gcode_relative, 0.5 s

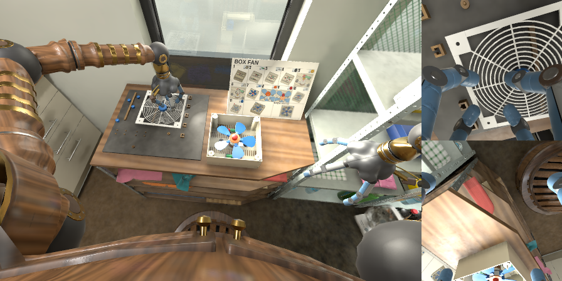R 366 -419 213, 9 15 -99, -25 96 12, 195, tips 0 -110 179, 109 0 179, 0 109 179, -109 0 179. L 715 286 106, 0 5 -100, -49 87 4, 58, tips 0 39 179, 38 0 179, 0 -39 179, -38 0 179. Base. Head 6 60. Camera 101 6 820, 49 5 -87, 10 -100 0

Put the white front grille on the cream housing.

T1 G91 G1 X0.1 Y0.4 Z0.2
T2 G91 G1 X25.8 Y57.1 Z-21.2 A0.4 B-0.6 C14.1 S57.9
